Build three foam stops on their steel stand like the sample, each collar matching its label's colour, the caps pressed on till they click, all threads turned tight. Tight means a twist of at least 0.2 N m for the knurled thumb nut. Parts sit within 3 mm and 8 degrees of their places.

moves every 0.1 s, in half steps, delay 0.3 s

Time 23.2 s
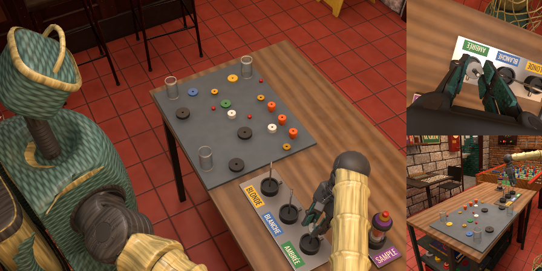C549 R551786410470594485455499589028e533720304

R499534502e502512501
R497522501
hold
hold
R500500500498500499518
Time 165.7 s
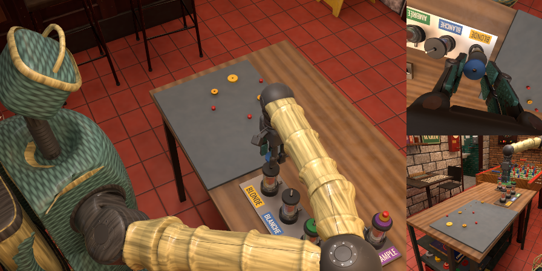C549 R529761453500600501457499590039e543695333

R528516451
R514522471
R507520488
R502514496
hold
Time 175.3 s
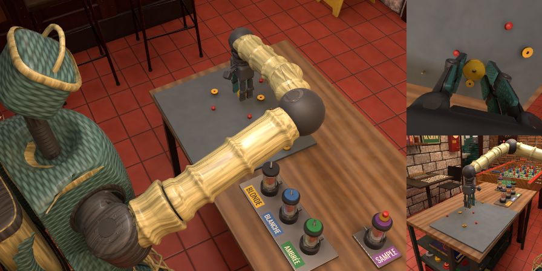C549 R510785545501600501457500590039e540696435

R520468398e524476399
R520466398e520478398
R518466397e516482396
R517466399e513486394
R518466397e510488391
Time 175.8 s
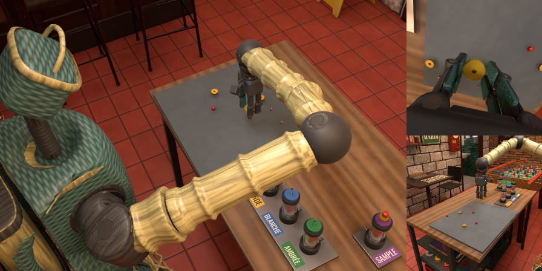C549 R516775516501600501457499590039e547689407

R520466398e506492389
R521464396e501496387
R518468397e497504390
R520470398e492504386
R519476399e488510390
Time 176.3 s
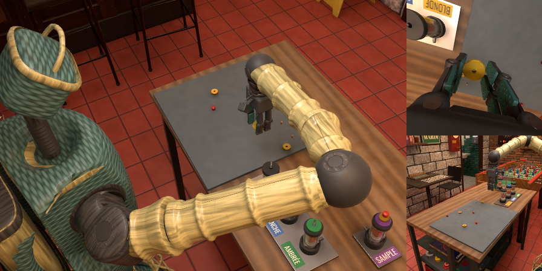C549 R520767491500600501457499590039e549686377

R516488407e489518399
R514502421e490524417
R511514448
R506522472
R503518488
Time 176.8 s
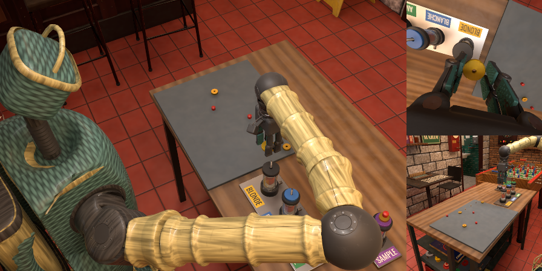C549 R525763464500600501457499590039e547690348

R500512496
hold
R500502500
hold
hold
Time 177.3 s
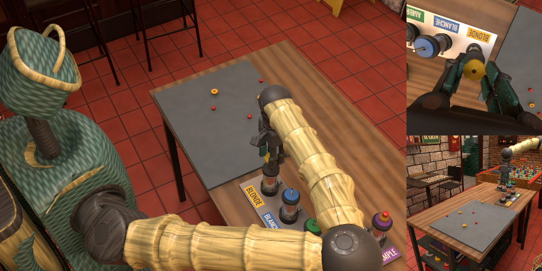C549 R526767461500600500457500590039e546693344

R497506501
R497514501
R499520502
R500526500
R498534499e506516501
R500538500e507520503
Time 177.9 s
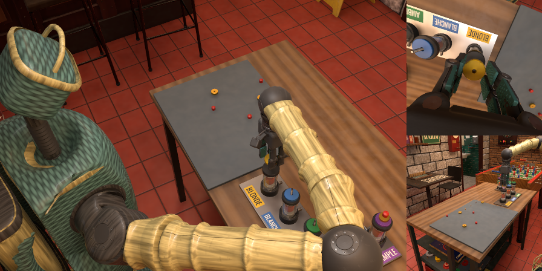C549 R526769461500600500457500590039e547693344

R499532502
R499520502
R500506500
R498504499
hold
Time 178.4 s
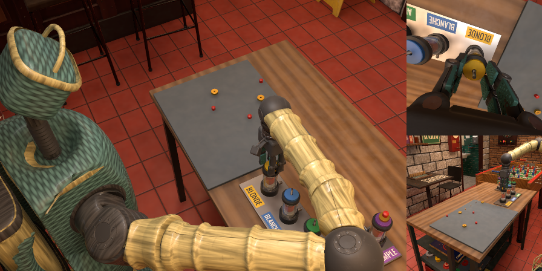C549 R526778461500600500457500590039e548697346

hold
R500504500500500500517
hold
hold
hold
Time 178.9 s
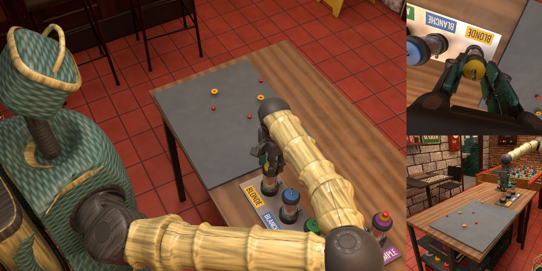C549 R526778461500600500457500590039e548697345

R497498501
hold
hold
hold
R500480500
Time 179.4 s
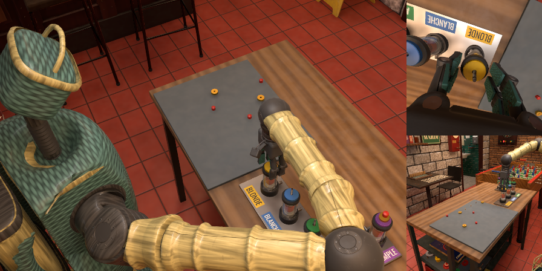C549 R526778461500600500457500590056e548697345

R499460502500500500488
R500440504500498500500e493482495
R502432510500496500500e493480501
R513446530500488500500e499478523
R522470551498478499500e507482549
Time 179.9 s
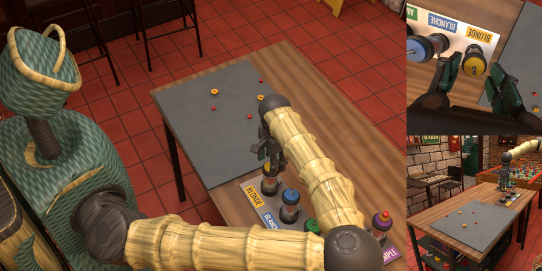C549 R526771461500600500456500590046e547694345

R529498569498472499500e512488568
R533520580500470500500e516500579
R533546575500470500500e518512575
R528568566500472500500e518526569
R526578561503472499500e517536566
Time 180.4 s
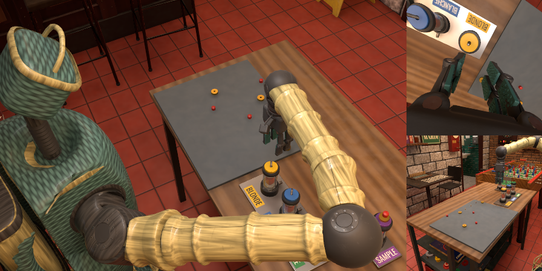C549 R532765476500600500439500579044e549691358

R526580561503470499500e516536564
R525580559501470498500e514536563
R524578556501472498500e511538561
R521570548503470499500e508536551
R517558538503470499500e506532542
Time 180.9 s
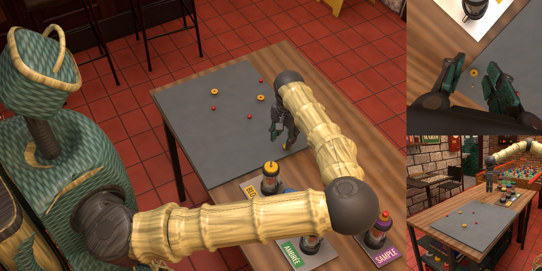C549 R540785493500600499420500560044e554699377

R511542526503472499500e504524526
R506530516501474498500e503520512
R503518508501484498500e502510505
R503512503501494498500
hold
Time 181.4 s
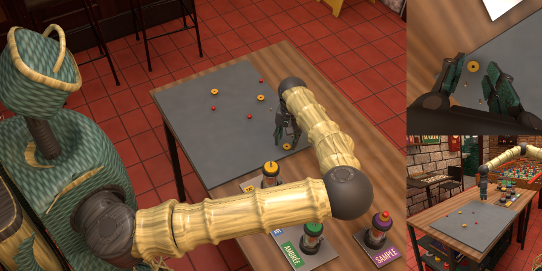C549 R544799502500600499407500536044e555707388

hold
hold
R499512502
R501524503
R501526503
